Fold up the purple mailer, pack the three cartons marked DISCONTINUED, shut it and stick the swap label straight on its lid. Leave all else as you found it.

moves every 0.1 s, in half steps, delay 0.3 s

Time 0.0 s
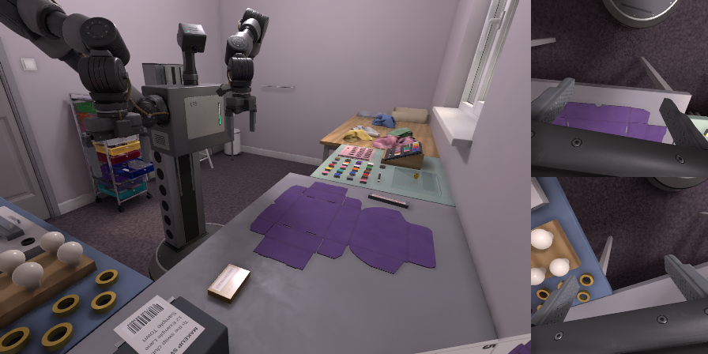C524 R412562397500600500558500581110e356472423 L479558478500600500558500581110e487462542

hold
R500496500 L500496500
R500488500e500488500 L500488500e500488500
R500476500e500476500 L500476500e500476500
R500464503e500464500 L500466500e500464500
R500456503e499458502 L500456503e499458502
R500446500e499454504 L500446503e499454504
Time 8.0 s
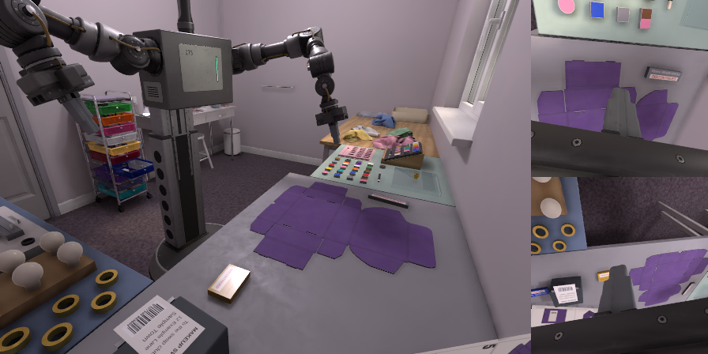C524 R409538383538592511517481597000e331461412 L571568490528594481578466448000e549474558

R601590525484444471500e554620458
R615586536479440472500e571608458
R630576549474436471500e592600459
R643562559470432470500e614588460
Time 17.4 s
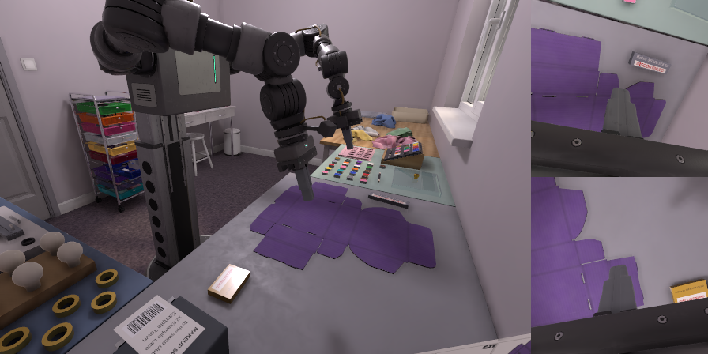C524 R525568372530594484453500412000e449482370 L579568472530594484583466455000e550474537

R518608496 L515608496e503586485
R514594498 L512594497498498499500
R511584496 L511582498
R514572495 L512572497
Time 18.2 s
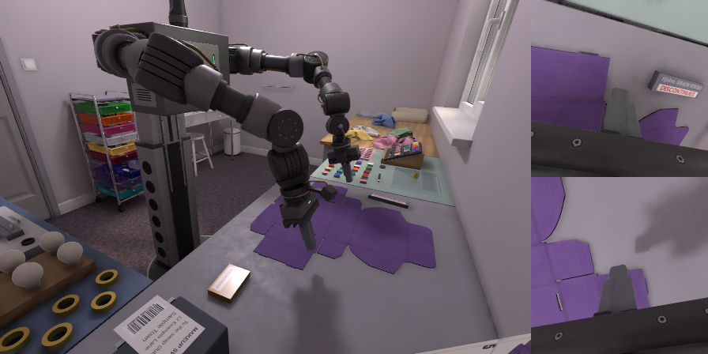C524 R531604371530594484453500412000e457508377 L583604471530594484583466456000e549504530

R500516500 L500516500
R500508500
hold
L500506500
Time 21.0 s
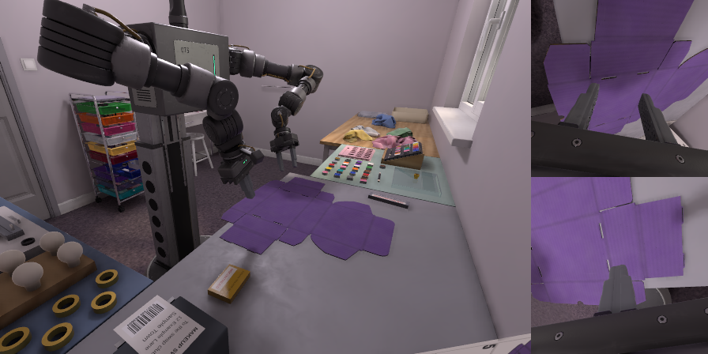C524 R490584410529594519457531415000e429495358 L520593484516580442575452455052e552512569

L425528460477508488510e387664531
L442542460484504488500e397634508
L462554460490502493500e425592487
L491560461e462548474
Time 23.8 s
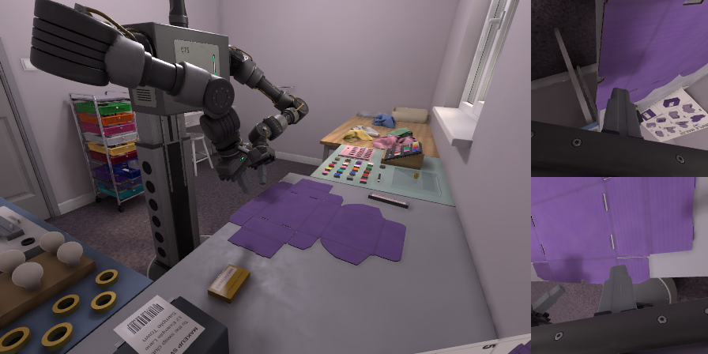C524 R489583411528593523457533416000e427496357 L499600462507569427574448458000e536548566

L522494491532500548500
R495500504 L523496489529500549500
R487502508 L523500489527502547500
R473504517 L521502488527502547500
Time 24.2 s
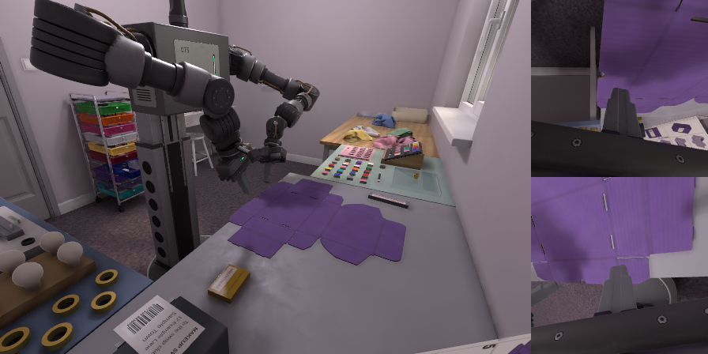C524 R489583411528593523457533416000e427496357 L503598461483579442585481451000e547531556

R459506525 L522504487527500547500
R453508527 L520506487527500547500e494490434
R453508527 L520510487529502551500
R458510524 L520514490531502553500
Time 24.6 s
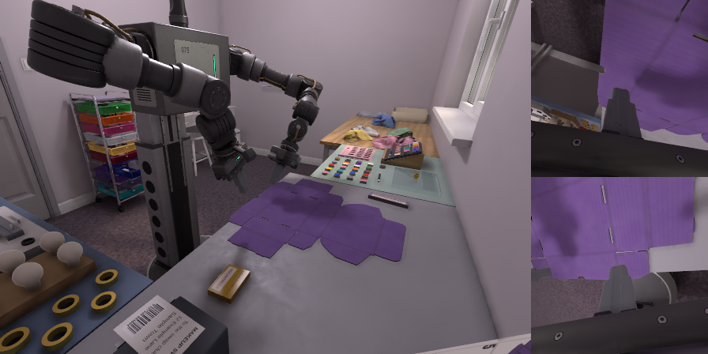C524 R485584414528593523457533416000e426496357 L508599459455579458584522451000e548525548

R459512522 L518516489529500551500
R463516520 L513508490519498531500
R470522517 L502500497504500505500
R477530515 L488494509487500478500
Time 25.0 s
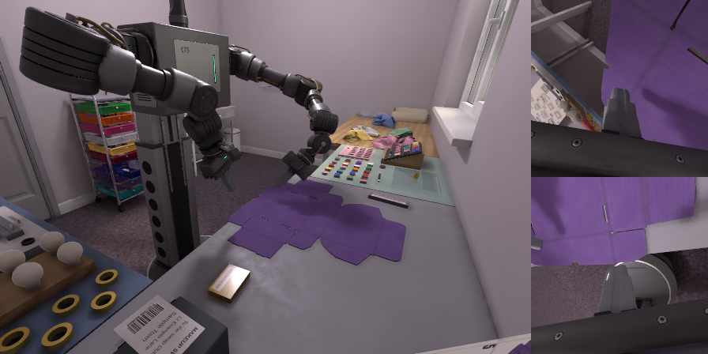C524 R476586419528593523457533416000e423499356 L512601457428565474569560459000e545524531

R483536513 L479488515473500455500e532522611
R488540509 L479482515467500443500e521532623
R493542502 L479484515465500439500
R498540499 L476490512464498438500
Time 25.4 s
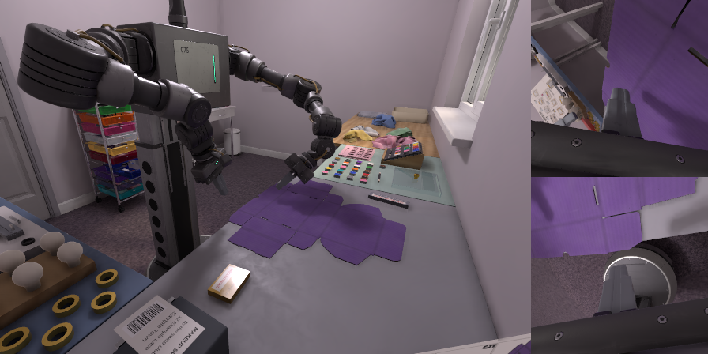C524 R470591422528593523457534416000e422504356 L511601456429565474570559459000e543525526

R500528497 L472496514464498438500
R500516500 L470498517464500438500
L471500516466500442500
L476504512471500449512
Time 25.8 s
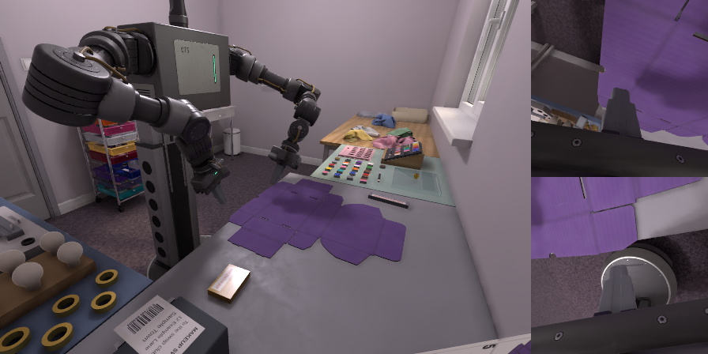C524 R469600423528593523457534416000e420512357 L506598460467581451586505450000e546532552

L491504506481498466500
L500504497492498484500
L504512488496500495500
L502518484498500499488
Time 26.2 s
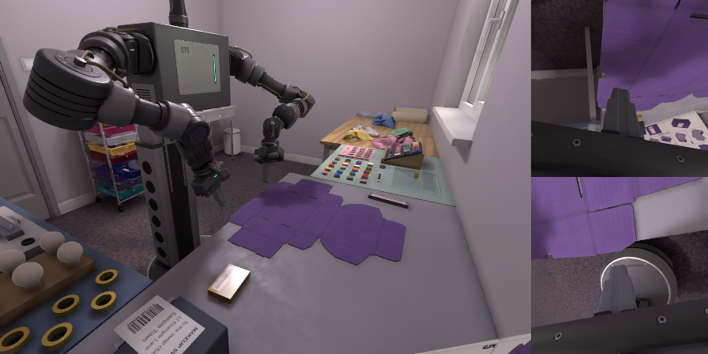C524 R469601423528593523457533416000e420512357 L501599462493577436581467452000e543539559

L500512490
R500500500 L498502496
L498500499
R503500500e504496501 L501500498502500504500
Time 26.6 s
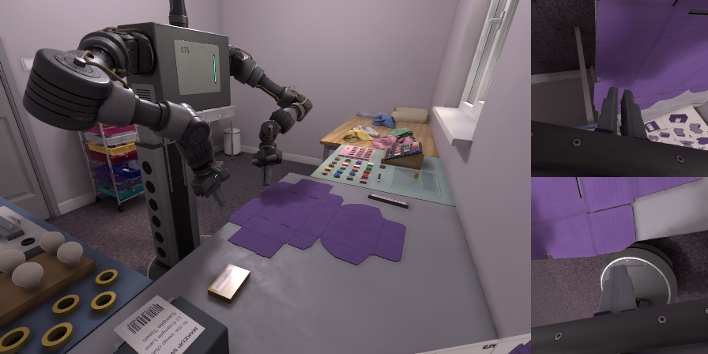C524 R469601423528593523457534416000e420512357 L502601460497575434580463453000e540544561

R509502494e506492499 L505498496510500520500
R516504492 L512496494520500537500
R518504489 L515496496527500545500
R517502490 L512496497526502542500
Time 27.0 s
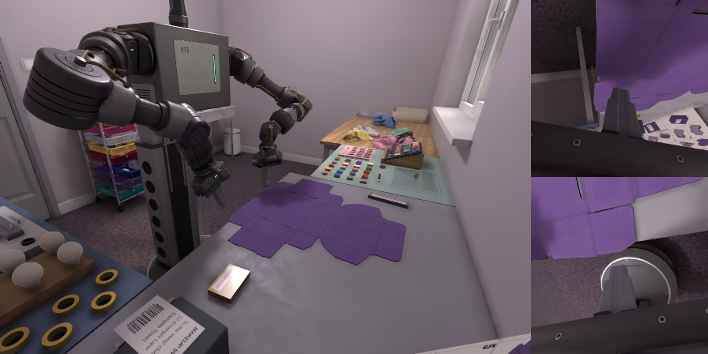C524 R469601423528593523457534416000e420512357 L501601460495576435581465453000e540544560

R510500493 L507496498515502526500
R503500500 L502498501506500509500
hold
hold
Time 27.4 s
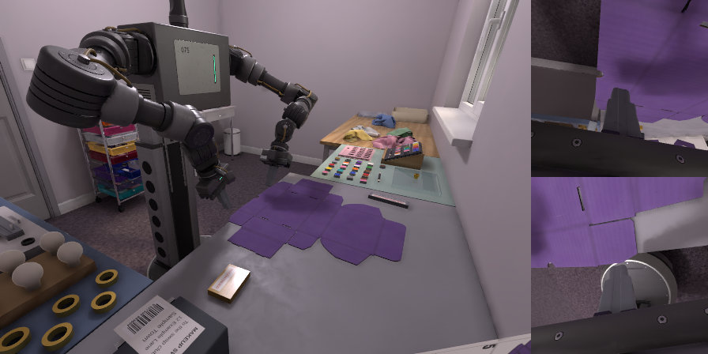C524 R473602421528593523457534416000e422511357 L504600458472581448586498450000e544536553

R553490502486504499500 L489490532486502475540e500500540
R608482505471506499500 L476478559473502453540
R639480518464506498500 L470478567468502446540
R634490527466508499500 L472488551468500452540
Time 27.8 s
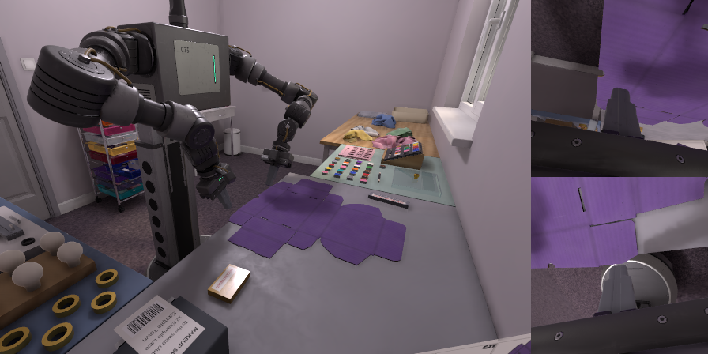C524 R473602421528593522457533416000e422511357 L504600459472581448586498450000e544535552

R620502529471508499500 L473498533474500458540
R600512529477506498500e609494605 L480506517481498466533
R592516531478506499500e592502605 L483510513484498471500
R584524525481504499500e568514590 L488510513485498477500
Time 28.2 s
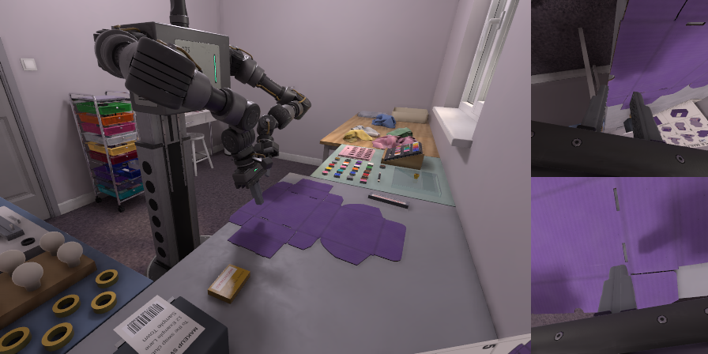C524 R501599424529596499453513413000e452506372 L498597471499573431577457454036e540543569

R570534517487504498500 L495508514489498482500
R544540505491502498500 L500506507494498488500
R520540497
R506532495
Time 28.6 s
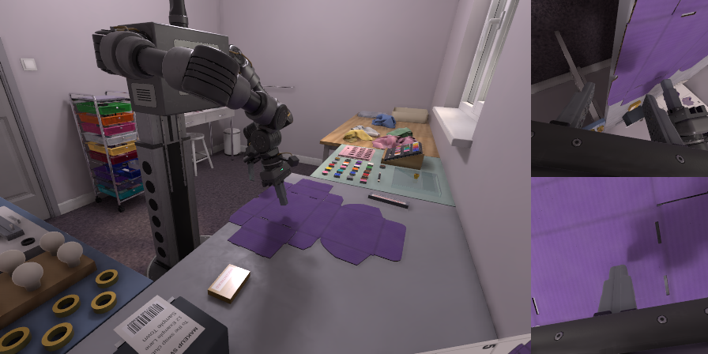C524 R519604429529594484450501413000e471507392 L494599474512564424568439459062e521561586

R501518498
R494508505
R484508511
R473510517
